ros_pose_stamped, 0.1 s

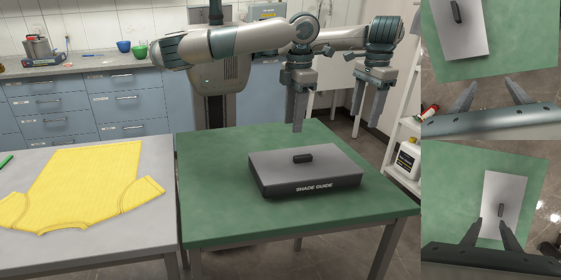R 643 103 167, 0 0 -100, 100 -4 0, 50. L 613 356 141, 0 -1 -100, -100 4 0, 80. Base. Camera 1315 -240 524, -87 13 -48, 17 98 -5
right_pose: {position: {x: 0.6431, y: 0.1031, z: 0.1669}, orientation: {x: 0.720, y: 0.694, z: -0.001, w: 0.000}}
right_gripper: {position: 0.0504}
left_pose: {position: {x: 0.6126, y: 0.3556, z: 0.1407}, orientation: {x: 0.693, y: -0.721, z: 0.001, w: 0.003}}
left_gripper: {position: 0.0805}
base: {forward: 0.0000, left: 0.0000, turn_left: 0.000}

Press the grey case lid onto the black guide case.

finished: true
